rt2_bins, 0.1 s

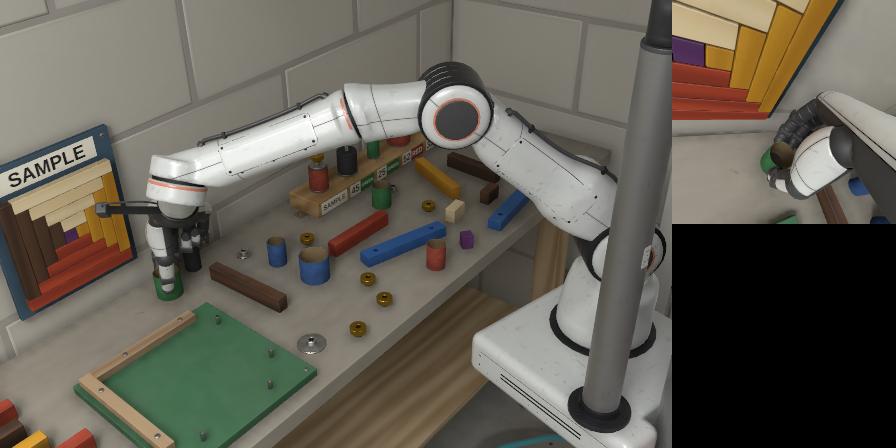R 581 552 46, 5 13 -99, 93 -38 0, 39, tips 21 35 176, 34 95 178, 9 96 178, -14 57 87, -30 57 79. Base. Camera -517 894 832, 71 -46 -54, -57 -82 -5

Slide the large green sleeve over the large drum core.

0 128 128 128 128 128 128 209 128 128 128 128 128 128 128 128 128 128 128 127 128 128 127 128 128 128
